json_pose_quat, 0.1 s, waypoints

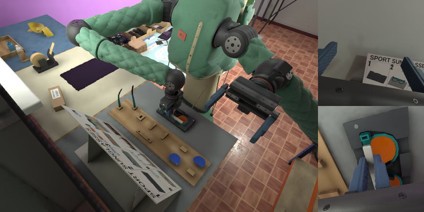R 477 205 29, 0 0 -100, -100 -7 0, 12. L 624 495 394, 100 2 -9, 2 -100 -1, 110. Camera 922 553 719, -48 -45 -75, -73 69 5
{"right": {"position": [0.477, 0.205, 0.029], "rotation": [0.001, -0.732, 0.682, 0.002], "gripper": 0.012}, "left": {"position": [0.624, 0.495, 0.394], "rotation": [0.009, -0.737, -0.006, -0.676], "gripper": 0.110}}

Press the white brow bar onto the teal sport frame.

{"right": {"position": [0.477, 0.205, 0.021], "rotation": [-0.003, -0.736, 0.677, 0.000], "gripper": 0.000}, "left": {"position": [0.625, 0.495, 0.394]}}
